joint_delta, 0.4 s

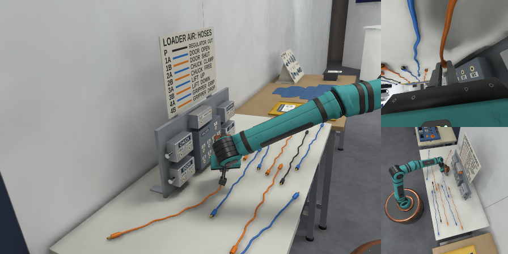R joints -38 12 102 -49 70 104, 716 306 49, 48 -52 -71, 73 68 0, 13. Camera 63 1135 650, 66 -66 -36, -73 -68 -8

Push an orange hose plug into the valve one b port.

R523456551477341360487
